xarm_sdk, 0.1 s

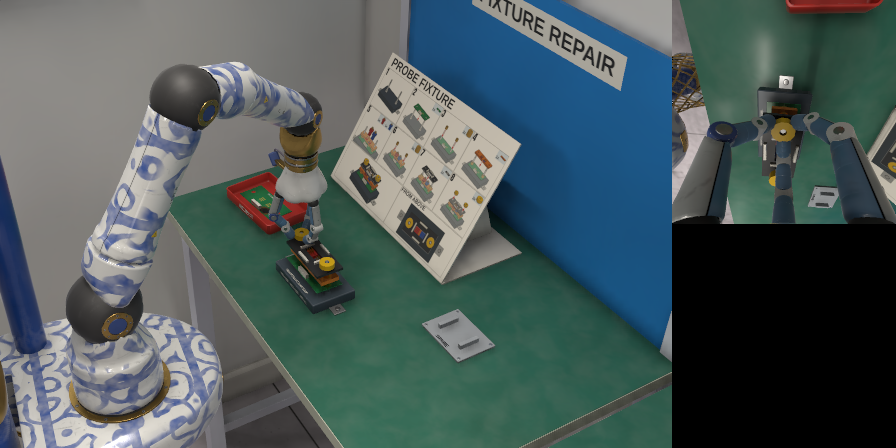R 448 211 91, -1 0 -100, 96 -29 -1, 21, tips 0 -19 146, 16 8 146, -16 9 146. Base. Camera -8 -1093 1131, 30 75 -60, 93 -37 0
arm.set_servo_cartesian([447.9, 211.2, 91.1, -179.3, 0.1, 73.3])
arm.set_gripper_position(127)
arm.move_thumb(0.0, -19.4, 145.9)
arm.move_index(15.9, 8.2, 146.0)
arm.move_middle(-16.4, 8.7, 146.1)
base.move(0.0, 0.0, 0.0)

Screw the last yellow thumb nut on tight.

arm.set_servo_cartesian([447.9, 210.3, 91.0, -179.6, 0.0, 45.7])
arm.set_gripper_position(39)
arm.move_thumb(0.0, -10.3, 141.7)
arm.move_index(1.2, 3.1, 139.1)
arm.move_middle(-3.3, 0.5, 139.2)
base.move(0.1, 0.0, 0.0)
